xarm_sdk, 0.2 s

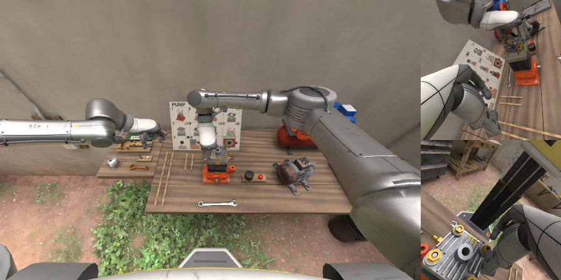R 529 2 238, 0 0 -100, -100 -9 0, 12, tips 16 31 122, 18 71 123, 7 47 80, -11 43 71. L 549 235 278, 0 -1 -100, -60 80 0, 13, tips 16 -30 122, 18 -72 123, 7 -47 80, -11 -43 71. Base. Head 0 49. Camera 134 4 781, 66 0 -75, 0 -100 0
right.set_servo_cartesian([528.7, 2.3, 237.6, 179.8, 0.1, -84.7])
right.set_gripper_position(98)
right.move_thumb(16.5, 31.0, 122.3)
right.move_index(17.9, 70.8, 123.4)
right.move_middle(7.1, 47.5, 79.7)
right.move_ring(-10.8, 43.4, 71.1)
left.set_servo_cartesian([548.6, 235.5, 278.0, -179.7, -0.2, -143.3])
left.set_gripper_position(110)
left.move_thumb(16.4, -30.2, 121.8)
left.move_index(17.6, -72.3, 123.4)
left.move_middle(7.0, -47.2, 79.9)
left.move_ring(-10.6, -43.4, 71.4)
base.move(0.0, 0.0, 0.0)
head.move(0.1, 48.7)

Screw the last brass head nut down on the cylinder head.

right.set_servo_cartesian([529.1, 8.7, 221.7, 180.2, 0.0, -80.2])
right.set_gripper_position(95)
right.move_thumb(16.4, 31.7, 122.3)
right.move_middle(7.1, 47.6, 79.7)
right.move_ring(-10.8, 43.4, 71.0)
left.set_servo_cartesian([550.1, 237.0, 278.0, -179.5, 0.0, -141.9])
left.set_gripper_position(113)
left.move_thumb(16.2, -29.5, 121.8)
left.move_index(17.2, -72.0, 123.3)
left.move_middle(6.2, -47.5, 80.4)
left.move_ring(-10.6, -43.4, 71.5)
base.move(0.0, -0.1, 0.0)
